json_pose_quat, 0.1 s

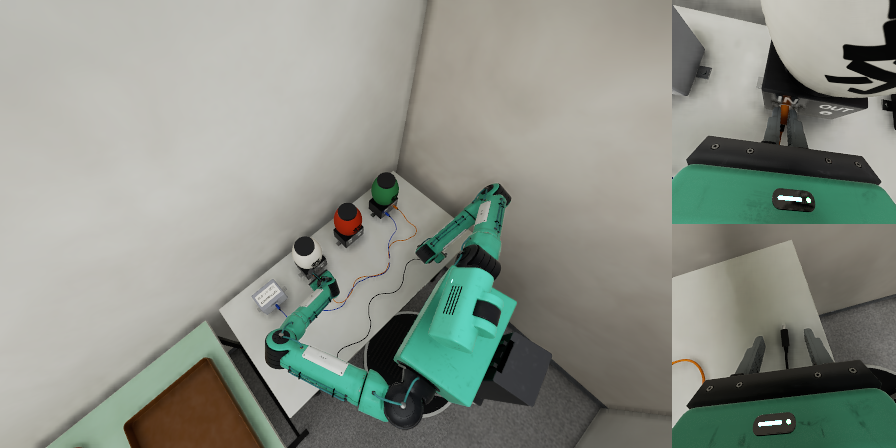R 196 -459 795, -22 -63 -74, -95 32 0, 58. L 634 21 809, 65 -15 -74, -22 -98 0, 11. Base. Camera 210 265 2202, 32 -34 -88, -81 -59 -7
{"right": {"position": [0.196, -0.459, 0.795], "rotation": [0.292, 0.543, -0.759, 0.209], "gripper": 0.058}, "left": {"position": [0.634, 0.021, 0.809], "rotation": [0.039, 0.928, -0.103, 0.355], "gripper": 0.011}, "base": [0.000, 0.000, 0.000]}

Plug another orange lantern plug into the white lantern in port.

{"right": {"position": [0.195, -0.459, 0.795]}, "left": {"position": [0.634, 0.022, 0.809], "rotation": [0.039, 0.928, -0.102, 0.356], "gripper": 0.000}}
